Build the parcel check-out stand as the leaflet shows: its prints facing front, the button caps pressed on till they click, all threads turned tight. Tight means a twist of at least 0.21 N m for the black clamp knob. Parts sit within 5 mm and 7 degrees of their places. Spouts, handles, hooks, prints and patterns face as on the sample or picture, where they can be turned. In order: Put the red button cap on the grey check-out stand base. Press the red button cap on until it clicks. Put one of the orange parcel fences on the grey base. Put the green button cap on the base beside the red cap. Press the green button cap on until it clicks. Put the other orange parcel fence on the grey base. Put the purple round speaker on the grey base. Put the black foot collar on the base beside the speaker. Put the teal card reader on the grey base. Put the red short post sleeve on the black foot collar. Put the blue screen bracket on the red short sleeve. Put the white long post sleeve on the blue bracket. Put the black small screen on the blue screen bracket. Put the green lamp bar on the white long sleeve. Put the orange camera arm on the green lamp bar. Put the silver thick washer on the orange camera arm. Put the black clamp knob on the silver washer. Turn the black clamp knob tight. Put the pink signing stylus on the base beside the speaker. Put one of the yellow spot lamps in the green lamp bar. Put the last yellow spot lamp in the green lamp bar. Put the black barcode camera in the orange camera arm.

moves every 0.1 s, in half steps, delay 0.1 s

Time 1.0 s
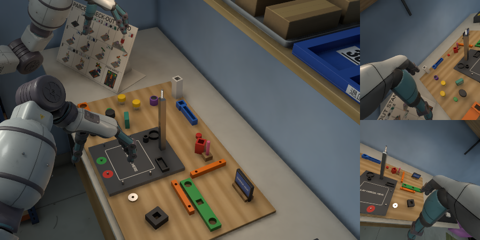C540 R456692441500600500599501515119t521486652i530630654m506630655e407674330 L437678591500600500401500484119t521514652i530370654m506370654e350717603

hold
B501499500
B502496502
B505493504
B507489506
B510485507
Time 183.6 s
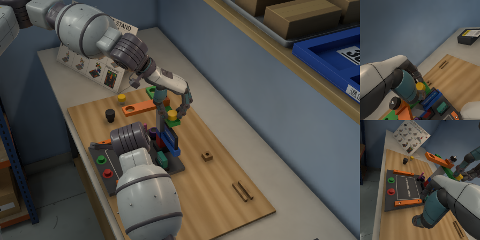C540 R476729464500600499515501599038t521518653i521598654m509554593e504718338 L502699497504600501402504480025t522466653i530421654m506420654e377640553

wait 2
Lt500494499i500503499m500502499
Lt500499500i500501500m500501500
Lt500501500i500499500m500499500
hold
Lt500501500i500499500m500499500
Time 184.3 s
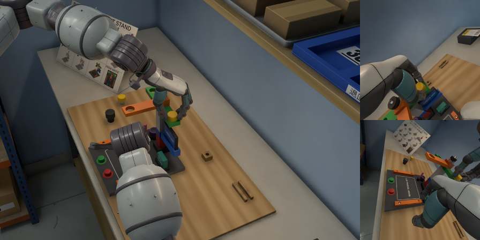C540 R475729464500600499515501599038t521518653i521598654m509554593e504718338 L502700497504600501402504480027t522467653i530421655m505419654e377640553

Lt500501500i500499500m500499500
Lt500504500i500495500m500495500
Lt500508500i500490500m500491500
hold
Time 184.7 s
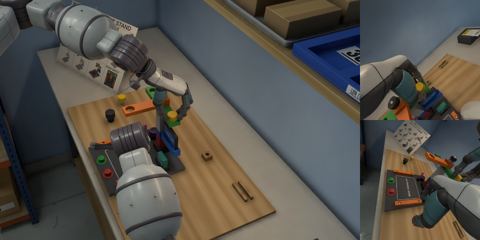C540 R476729464500600499515501599038t521518653i521598654m509554593e504718338 L502700497504600501402504480030t522468653i530419655m505417654e377640553

Lt500504500
hold
hold
L499492504
L497470513e491482498
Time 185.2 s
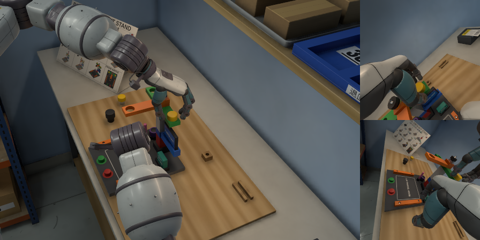C540 R476729464500600499515501599038t521518653i521598654m509554593e504718338 L502700497504600501402504480045t521475653i530410655m505409654e377640553

L492452529500504500500t500502500i500498500m500498500
L483444548500514500500
L472450567500522500500
L464464584500524500500
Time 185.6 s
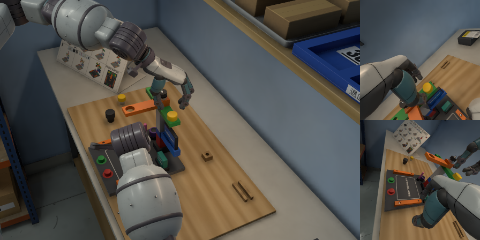C540 R476729464500600499515501599038t521518653i521598654m509554593e504718338 L500691503504600501401504484048t521476653i530408655m505408654e371638554

L457480593500520500500e420516508
L455494595500516500500e422514505
L455504595500514500500
L455520592500512500500
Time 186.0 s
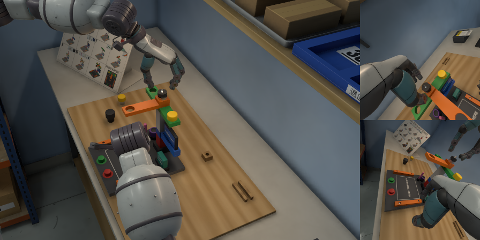C540 R475729464500600499515501599038t521518653i521598654m509554593e504718338 L491686522504600501400504499049t521477653i530408655m505407654e354640555

L456534590500512500500
L457542586500510500500
L457548583500510500500e454520497
L458556579500510500500e455518495
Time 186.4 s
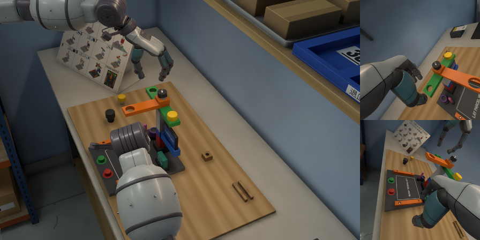C540 R475729464500600499515501599038t521518653i521598654m509554593e504718338 L482692541504600501400504508049t521477653i530408655m505407654e342647555

L459560577500510500500e465520495
L460562576500510500500
L460568573500510500500
L460570570500510500500
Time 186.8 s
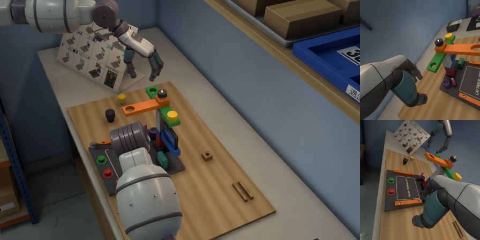C540 R476728464500600499515501599038t521518653i521598654m509554593e504718338 L473705558505600500401505516049t521477653i530408655m505407654e333651554

L459568567502510501500
L456570565502510501500
L454572561500508500500
L451574558500506500500
